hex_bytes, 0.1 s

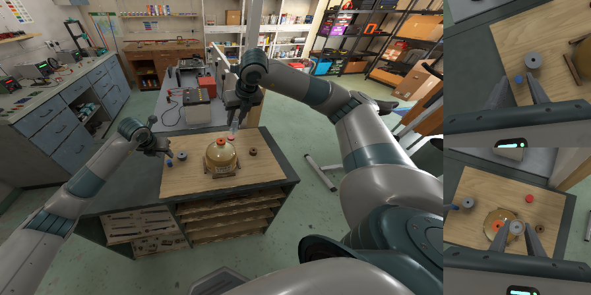R 54 359 530, -12 92 37, 95 1 30, 36. L -270 519 487, 2 90 44, 100 0 -5, 48. Camera 1497, 0 69 72, 100 0 0

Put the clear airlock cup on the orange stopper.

7E974A7FB800800800FFF801801800800800800A0A
